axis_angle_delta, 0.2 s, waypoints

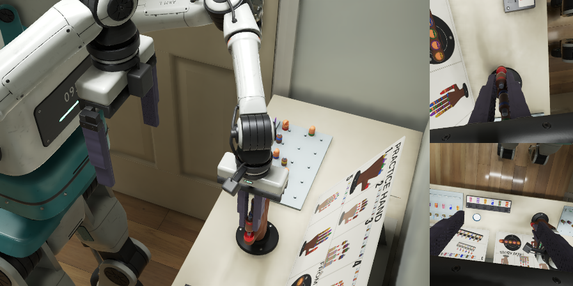R 360 -139 477, 0 0 -100, 0 100 0, 128. L 498 49 137, 0 0 -100, -100 -1 0, 18. Base. Camera 729 -650 1094, -29 65 -70, 92 40 -1

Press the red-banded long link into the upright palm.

right position: 0.0 0.0 0.0
left position: 0.0 0.0 -1.2; rotation: -0.54 -0.84 0.03 0.2; gripper: 0.0
